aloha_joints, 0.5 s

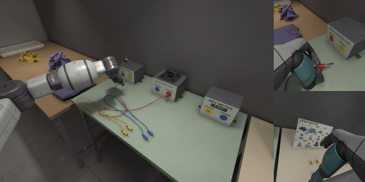R joints 154 57 -80 100 74 -111 68, 714 -366 1271, 0 0 -100, 82 -57 0, 119, tips 21 -14 152, 30 130 154, 6 130 155. L joints 125 61 -87 85 56 -81 114, 896 528 933, 36 -20 -91, -20 -97 14, 0, tips 24 -42 133, 27 -69 135, 9 -55 79. Torso joints 310. Base. Camera 340 -84 1485, 61 51 -60, 63 -77 -1
[2.182, 1.061, -1.521, 1.487, 0.977, -1.420, 1.987, 0.00, 0.024, -0.042, 0.133, 0.027, -0.069, 0.135, 0.009, -0.055, 0.079, 2.686, 0.992, -1.404, 1.751, 1.300, -1.931, 1.192, 1.00, 0.021, -0.014, 0.152, 0.030, 0.130, 0.154, 0.006, 0.130, 0.155, 0.310, 0.000, 0.000, 0.000]

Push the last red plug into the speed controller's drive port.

[2.153, 0.981, -1.512, 1.179, 0.970, -1.394, 2.000, 0.00, 0.025, -0.050, 0.130, 0.028, -0.063, 0.133, 0.009, -0.055, 0.079, 2.686, 0.992, -1.404, 1.750, 1.300, -1.932, 1.191, 1.00, 0.021, -0.014, 0.152, 0.030, 0.130, 0.154, 0.006, 0.130, 0.155, 0.309, 0.000, 0.000, 0.000]
